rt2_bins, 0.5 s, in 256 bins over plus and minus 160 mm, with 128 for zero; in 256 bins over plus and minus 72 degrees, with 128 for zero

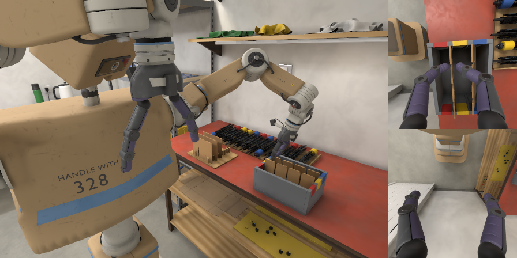R 282 33 1269, 0 0 -100, 0 100 0, 126, tips 0 -74 146, 0 74 147. L 206 641 975, -30 0 -96, 2 100 -1, 13, tips 0 15 146, 0 -14 147. Base. Camera 577 -154 1447, -69 61 -39, 67 74 -4

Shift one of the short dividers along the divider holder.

0 128 128 128 128 128 128 0 128 128 128 128 128 128 28 138 129 129 167 122 227 128 128 128 128 128 128 128 128 128
